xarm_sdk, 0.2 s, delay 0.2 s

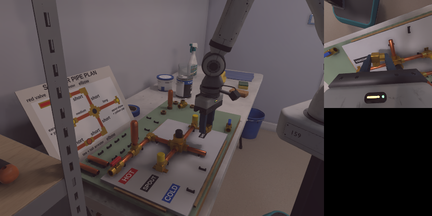R 330 -260 132, 0 0 -100, 95 32 0, 37. Base. Camera 832 246 509, -49 -77 -40, -85 52 3
arm.set_servo_cartesian([330.0, -260.4, 132.5, -179.8, 0.0, 108.5])
arm.set_gripper_position(289)
base.move(0.0, 0.0, 0.0)

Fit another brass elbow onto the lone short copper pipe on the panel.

arm.set_servo_cartesian([352.7, -185.7, 101.9, -180.1, 0.1, 121.1])
arm.set_gripper_position(0)
